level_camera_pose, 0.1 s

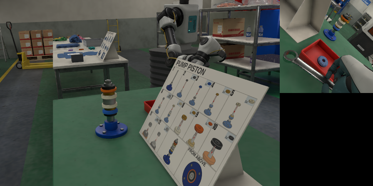R 211 325 1097, -6 100 -4, -88 -7 -48, 6, tips 17 32 106, 18 61 109, 6 45 63, -10 42 57, -22 41 51. Base. Camera 1209, -1 29 96, 100 4 0
R553581524494600496412493452006t500500500i500500500m500500500r500500500l500500500 B500500500

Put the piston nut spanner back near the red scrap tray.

R553582524494600496412493452000t501510495i502489494r500500501l501500501 B499500500
